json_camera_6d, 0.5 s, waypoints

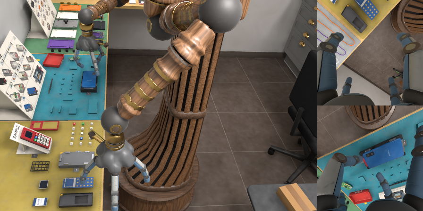R -394 -240 1814, -7 78 62, -88 24 -40, 65, tips 0 -42 179, 146 0 158, 0 42 179, -146 0 158. L -151 257 1103, -8 76 64, -9 -65 75, 195, tips 0 110 179, 110 0 179, 0 -110 179, -110 0 179. Base. Camera 1937, 9 -76 -64
{"right": {"position": [-0.394, -0.240, 1.814], "rotation": [0.460, 0.580, -0.672, -0.885, 0.237, -0.401], "gripper": 0.065, "thumb": [0.000, -0.042, 0.179], "index": [0.146, 0.000, 0.158], "middle": [0.000, 0.042, 0.179], "ring": [-0.146, 0.000, 0.158]}, "left": {"position": [-0.151, 0.257, 1.103], "rotation": [-0.992, -0.004, -0.126, -0.094, -0.650, 0.754], "gripper": 0.195, "thumb": [0.000, 0.110, 0.179], "index": [0.110, 0.000, 0.179], "middle": [0.000, -0.110, 0.179], "ring": [-0.110, 0.000, 0.179]}, "base": [0.000, 0.000, 0.000]}

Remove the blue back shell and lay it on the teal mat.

{"right": {"position": [-0.395, -0.233, 1.824], "rotation": [0.103, 0.623, -0.775, -0.991, -0.005, -0.135], "gripper": 0.066, "thumb": [0.000, -0.042, 0.179], "index": [0.146, 0.000, 0.158], "middle": [0.000, 0.043, 0.178], "ring": [-0.146, 0.000, 0.158]}, "left": {"position": [-0.151, 0.257, 1.103], "rotation": [-0.992, -0.003, -0.127, -0.094, -0.649, 0.755], "gripper": 0.195, "thumb": [0.000, 0.110, 0.179], "index": [0.110, 0.000, 0.179], "middle": [0.000, -0.110, 0.179], "ring": [-0.110, 0.000, 0.179]}, "base": [0.000, 0.000, 0.000]}
